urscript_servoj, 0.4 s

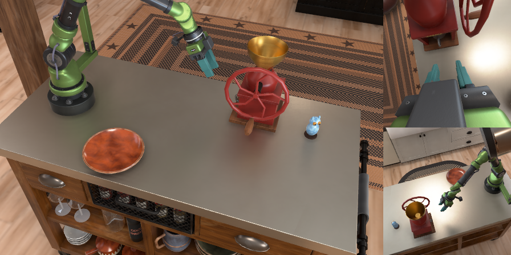R joints -10 22 13 98 -37 41 29, 504 147 172, 49 0 -87, 0 -100 0, 43. Camera 788 -896 927, -23 68 -69, 94 33 1
servoj([-0.1701, 0.3911, 0.2308, 1.7090, -0.6492, 0.7173, 0.5026])
rq_move(139)

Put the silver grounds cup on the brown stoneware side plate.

servoj([-0.2926, 0.6119, 0.1163, 1.5816, -0.7712, 0.5336, 0.7414])
